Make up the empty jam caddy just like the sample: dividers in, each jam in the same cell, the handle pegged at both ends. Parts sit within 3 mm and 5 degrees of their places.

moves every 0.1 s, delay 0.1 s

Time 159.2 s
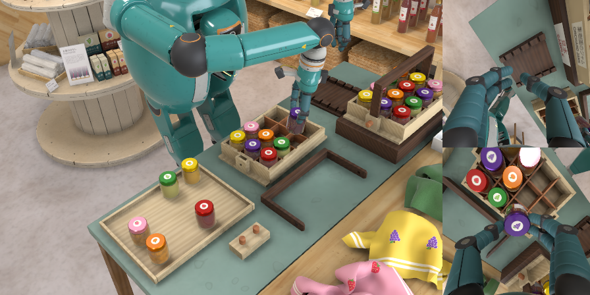C541 R532690505483598506503495600038t500473645i512528646m488527647e471630481 L573685578500600500520500402012t500515646i512486647m488486646e588617651

R500507500499499500500
R500512500
R500515500
R500514500
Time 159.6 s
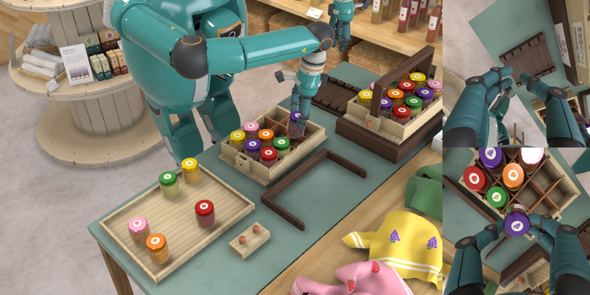C541 R532694505483598505502496600038t500473645i512528646m488527647e471631481 L573685578500600500520500402012t500515646i512486647m488486646e588617651

R500510500
R502506500
R502503500500500499500
R499501500500500496500
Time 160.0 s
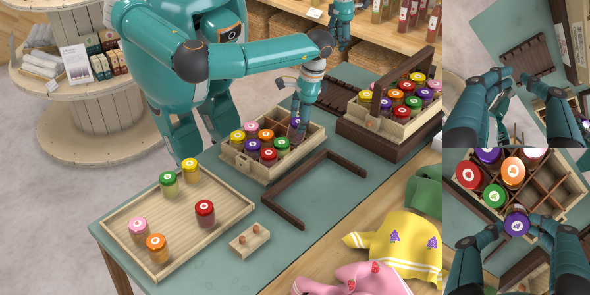C541 R532699505483598505502495600038t500473645i512528646m488527647e471634482 L573685578500600500520500402012t500515646i512486647m488486646e588617651

R495500500500500492500
R494502500500500490500
R494505500500500491500
R495509501500500493500
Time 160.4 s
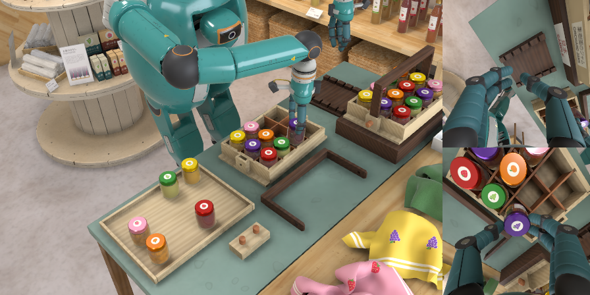C541 R531699505495600505501495600038t500473645i512528646m488527647e465635478 L573685578500600500520500402012t500515646i512486647m488486646e588617651

R496512501500500495500
R498512500
R499512499
R501510500
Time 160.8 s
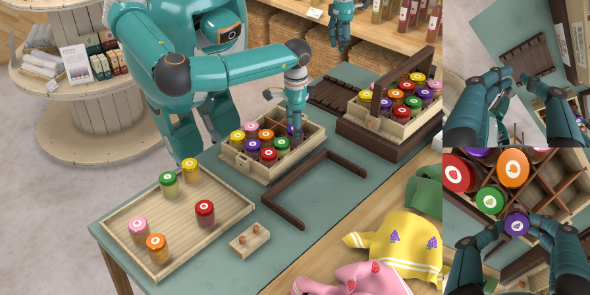C541 R529704505500600505501495600038t500473645i512528646m488527647e460638475 L573685578500600500520500402012t500515646i512486647m488486646e588617651

R500507500
hold
hold
R500500500
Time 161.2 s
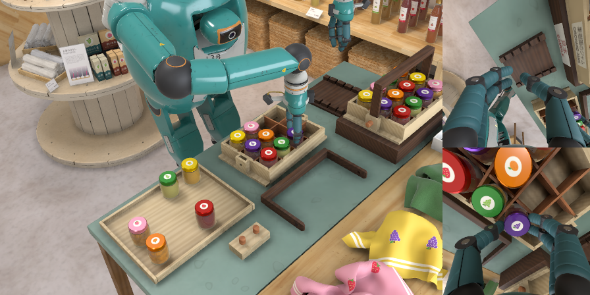C541 R530707505500600505501495600038t500473645i512528646m488527647e461640476 L573685578500600500520500402012t500515646i512486647m488486646e588617651

hold
Rt500521493i500482495m500482495
Rt500507499i500494499m500494499
Rt500499500i500501500m500501500
Rt500498500i500502500m500502500
R500501500t500497500i500503500m500503500
Rt500497500i500504500m500504500
Rt500494500i500506500m500507500
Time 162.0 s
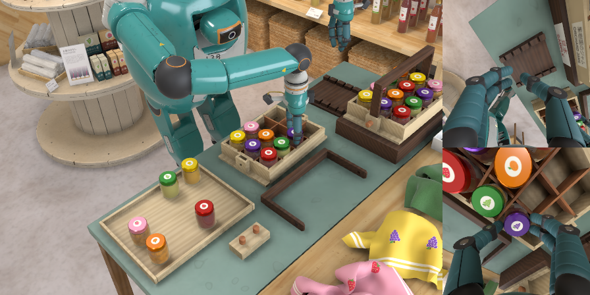C541 R530707505500600505501495600044t500469645i512531647m488530647e461640476 L573685578500600500520500402012t500515646i512486647m488486646e588617651

Ri500504500m500505500
Rt500497500m500503500
hold
R500499500
R498493499
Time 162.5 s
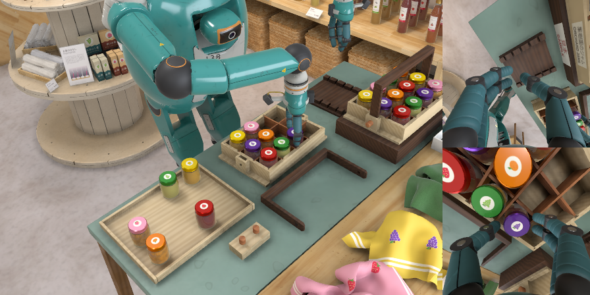C541 R530707505500600505501495600053t500464645i512535647m488535647e461640476 L573685578500600500520500402012t500515646i512486647m488486646e588617651

R496486496
R487485487500501500500e486487492
R478488478
R471489470500502500500
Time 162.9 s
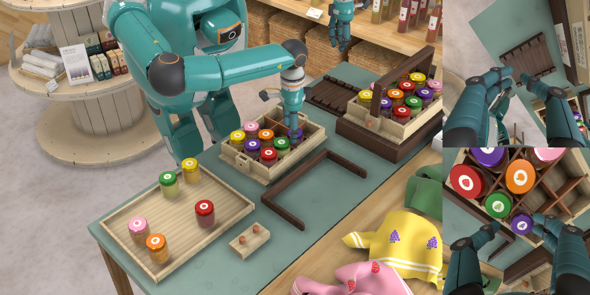C541 R526702501500600504502496600053t500464645i512535647m488535647e458636474 L573685578500600500520500402012t500515646i512486647m488486646e588617651

R466490467
R464491465500502500500
R464493464
R464496464500502501500
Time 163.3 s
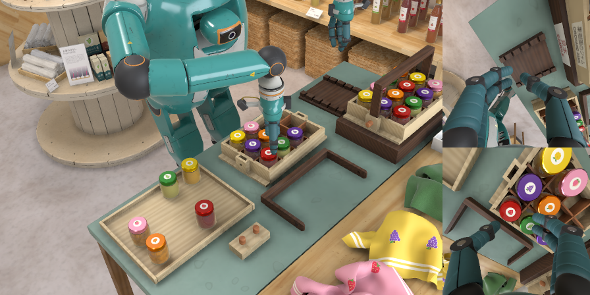C541 R511698486501600504505496600053t500464645i512535647m488535647e441633468 L573685578500600500520500402012t500515646i512486647m488486646e588617651

R464499464e462492497
R464499464500502500500e463491499
R463500464e464493501
R463502464500502500500e466495502
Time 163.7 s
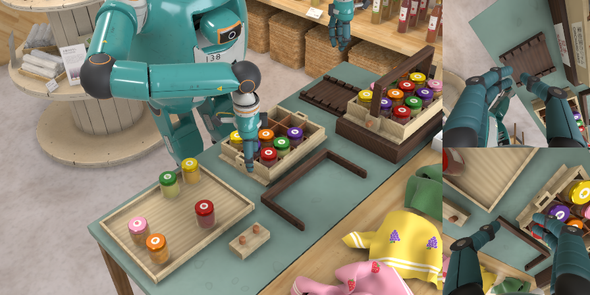C541 R496697470501600505507495600053t500464645i512535647m488535647e424630466 L573685578500600500520500402012t500515646i512486647m488486646e588617651

R464502463
R464503464499502501500
R465503465
R469504470500501500500
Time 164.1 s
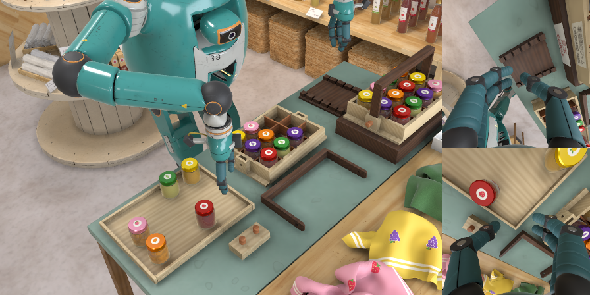C541 R481698455501600504510496599053t500464645i512535647m488535647e410628467 L573685578500600500520500402012t500515646i512486647m488486646e588617651

R474504475500501500500
R481502481
R487501487499501500500
R494501494
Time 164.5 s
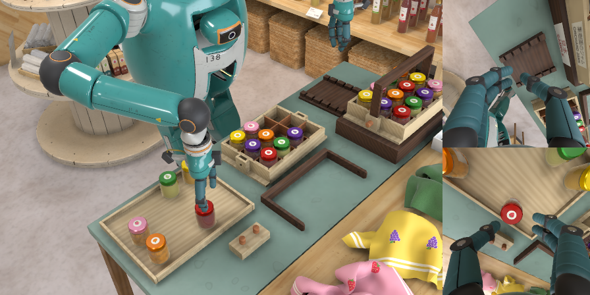C541 R471699444501600504511496599053t500464645i512535647m488535647e403627469 L573685578500600500520500402012t500515646i512486647m488486646e588617651

hold
R500500500
hold
R500501500
R500508500
R499516499501500501500
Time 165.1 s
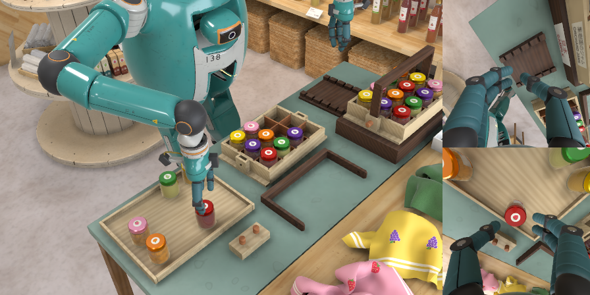C541 R470700443501600503511496599053t500464645i512535647m488535647e402627469 L573685578500600500520500402012t500515646i512486647m488486646e588617651

R499519499
R500516500
R500509500
R500503500
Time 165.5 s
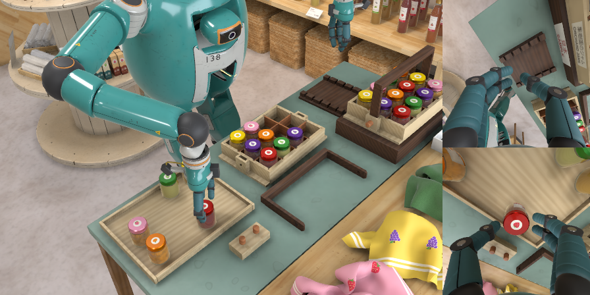C541 R469707443500600505511496599053t500464645i512535647m488535647e403631469 L573685578500600500520500402012t500515646i512486647m488486646e588617651

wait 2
Rt500504500i500496500m500496500
Rt500505500i500495500m500495500
Rt500505500i500495500m500495500
Rt500505500i500495500m500495500
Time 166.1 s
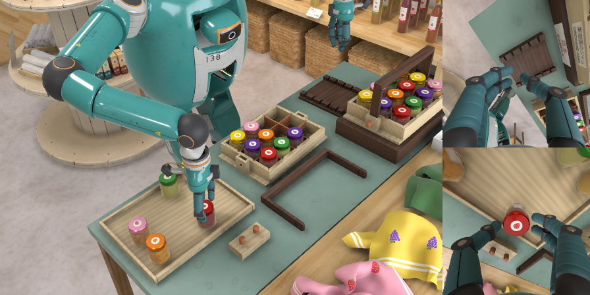C541 R469707443500600504511496599049t500467645i512532647m488533647e403631469 L573685578500600500520500402012t500515646i512486647m488486646e588617651

Rt500505500i500495500m500495500
Rt500499500i500495500m500494500
Rt500499500i500500499m500494500
Rt500511497i500493498m500493498
Rt500523493i500486496m500487496
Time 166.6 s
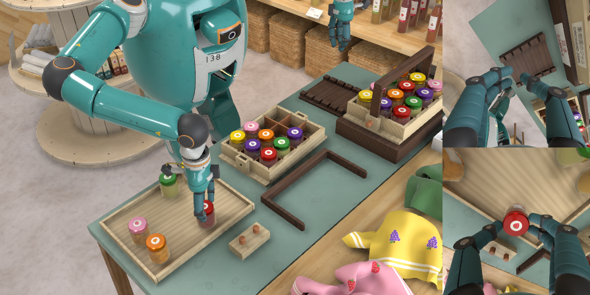C541 R469707443500600504511496599042t500468646i512528646m488526647e403631469 L573685578500600500520500402012t500515646i512486647m488486646e588617651

Rt500531488i500479494m500480493
R500498500t500529489m500479493
R500491500t500524492i500481495m500481494e498492501
R500482500
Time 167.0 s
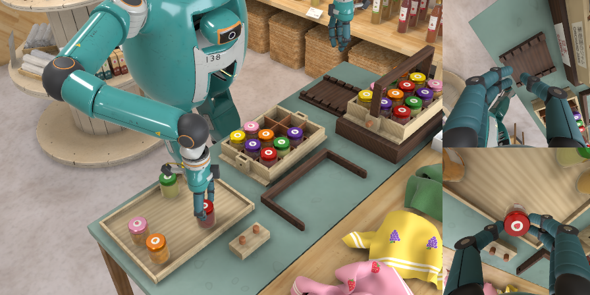C541 R469707443500600504511496599038t500472645i512528646m488527647e403631469 L573685578500600500520500402012t500515646i512486647m488486646e588617651

R500471500
R502464503t500525491i500480494m500480493
R511465515499500500500t500528489i500478493m500478492
R520472528498499500500
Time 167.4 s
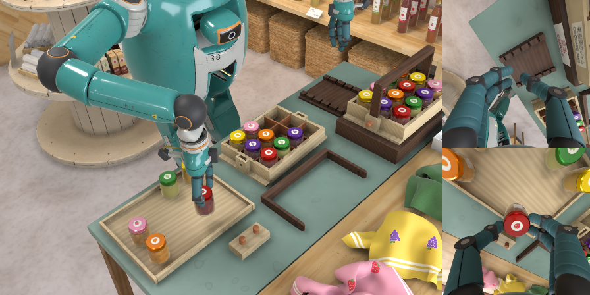C541 R470694444500600504512496599038t500472645i512528646m488526647e402626469 L573685578500600500520500402012t500515646i512486647m488486646e588617651

R527482538498498500500
R530490542498498501500e518495496
R532496544498499501500
R532498544498499500500
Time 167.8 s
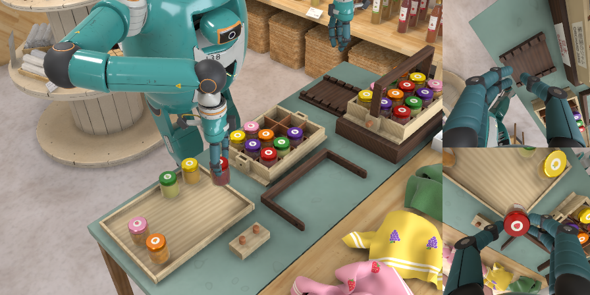C541 R481687461500600500509500600038t500472645i512528646m488526647e407623468 L573685578500600500520500402012t500515646i512486647m488486646e588617651

R531500544498498500500
R531499544498498500500
R532499544498498500500
R531500544498498500500e543501500
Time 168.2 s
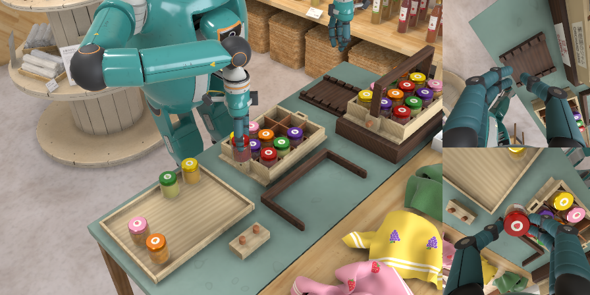C541 R495687480499600496507504600038t500472645i512528646m488526647e420624466 L573685578500600500520500402012t500515646i512486647m488486646e588617651

R531500543497498500500
R531500543498498500500
R531500544498498500500
R530502543498498500500
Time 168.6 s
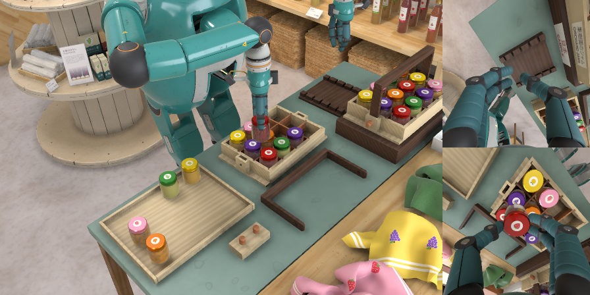C541 R508687499499600492504508600038t500472645i512528646m488526647e440625468 L573685578500600500520500402012t500515646i512486647m488486646e588617651

R526504538498498500500
R522505532498499500500
R516504523
R511503515499499500500
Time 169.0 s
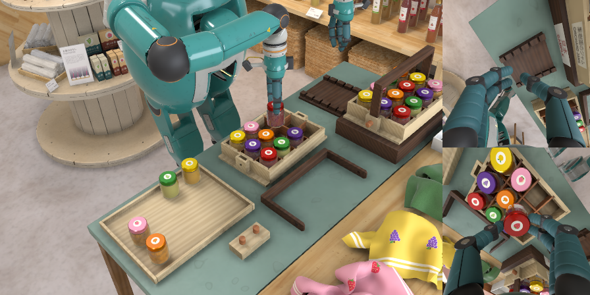C541 R518689515499599489502511599038t500472645i512528646m488526647e459627474 L573685578500600500520500402012t500515646i512486647m488486646e588617651

R505502507
R501500502
hold
R500499500
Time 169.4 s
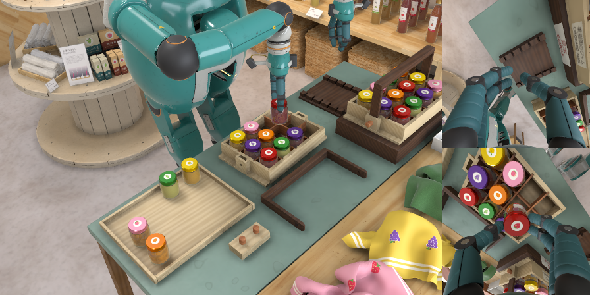C541 R520690517499599488501512599038t500472645i512528646m488526647e464628477 L573685578500600500520500402012t500515646i512486647m488486646e588617651

R500500500
R500505500499501500500
R500510499e501501501
R500514499
R500515499
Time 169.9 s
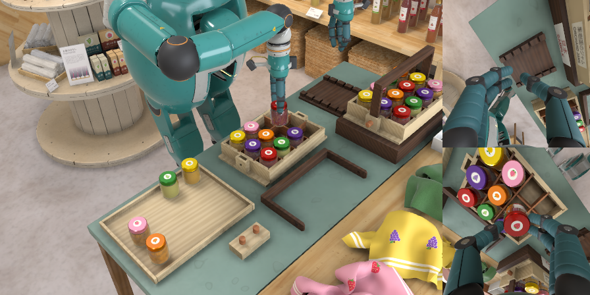C541 R520692517499599488502512599038t500472645i512528646m488526647e464628477 L573685578500600500520500402012t500515646i512486647m488486646e588617651

R499514500
R500510500
R500505502
R500502502
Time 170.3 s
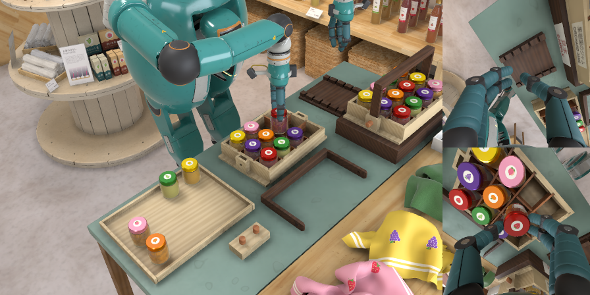C541 R520698517499599488502512599038t500472645i512528646m488526647e464631477 L573685578500600500520500402012t500515646i512486647m488486646e588617651

R500501499504500499500
R500502496508500499500
R499503493510500500500
R499505493509500500500
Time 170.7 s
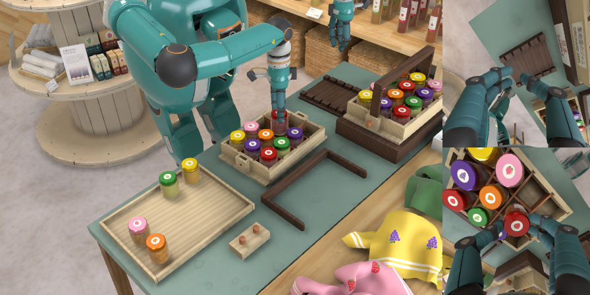C541 R520699517500600493502507600038t500472645i512528646m488526647e462633476 L573685578500600500520500402012t500515646i512486647m488486646e588617651

R500509495507500499500
R500511497504500499500
R500513498502500500500
R500512499
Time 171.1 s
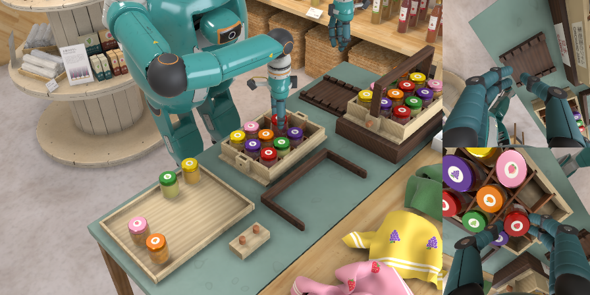C541 R520703515500600504502496600038t500472645i512528646m488526647e457637474 L573685578500600500520500402012t500515646i512486647m488486646e588617651

R500509500
R500506500
hold
hold
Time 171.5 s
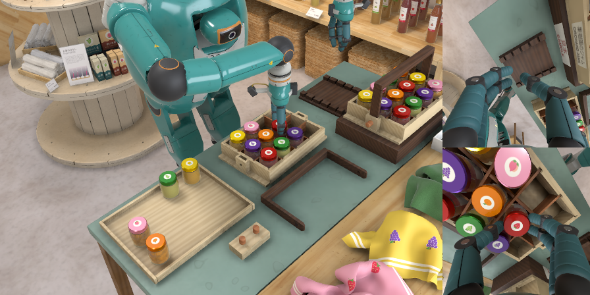C541 R520707515500600505502495600038t500472645i512528646m488526647e457640474 L573685578500600500520500402012t500515646i512486647m488486646e588617651

hold
R500501500t500514496i500489498m500489497
Rt500499500i500499500m500499500
Rt500499500i500501500m500501500
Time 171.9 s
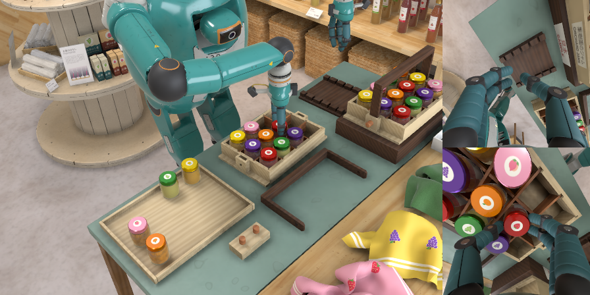C541 R520707515500600505502495600039t500472645i512528646m488527647e457640474 L573685578500600500520500402012t500515646i512486647m488486646e588617651

Rt500498500i500503500m500503500
Rt500497500i500504500m500504500
Rt500494500i500506500m500507500
Rm500506500
Rt500497500i500503500
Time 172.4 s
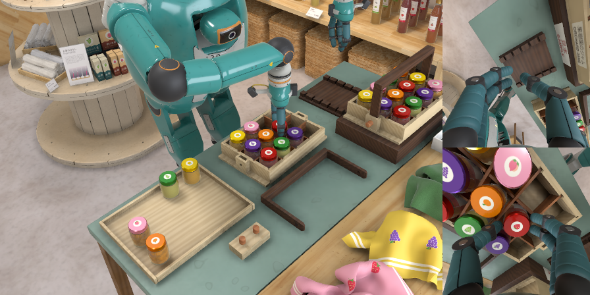C541 R520707515500600505502495600047t500467645i512532646m488531647e457640474 L573685578500600500520500402012t500515646i512486647m488486646e588617651

Rm500502500
hold
R499496500
R497489499
R490485494
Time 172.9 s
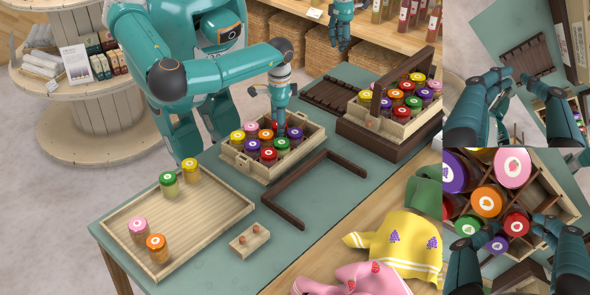C541 R520707515500600505502495600053t500464645i512535646m488535647e457640474 L573685578500600500520500402012t500515646i512486647m488486646e588617651

R479486487
R468488481
R460489477
R457490475
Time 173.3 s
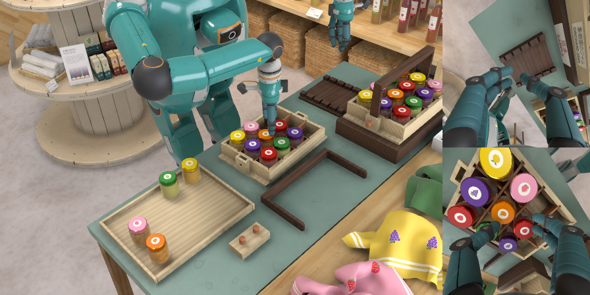C541 R511701509500600504502496600053t500464645i512535646m488535647e447636470 L573685578500600500520500402012t500515646i512486647m488486646e588617651

R456492474e449486493
R456495474e448485497
R456497474
R455499474
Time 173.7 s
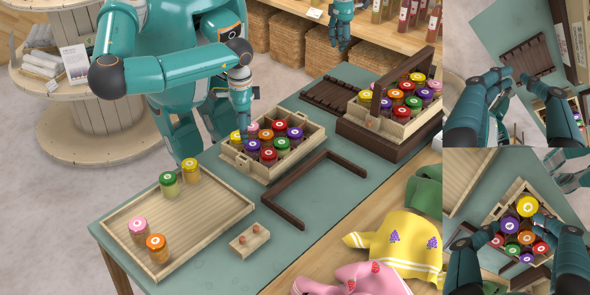C541 R493697498500600504502496600053t500464645i512535646m488535647e425630466 L573685578500600500520500402012t500515646i512486647m488486646e588617651

R455500474
R455501474
R456502474
R456502474
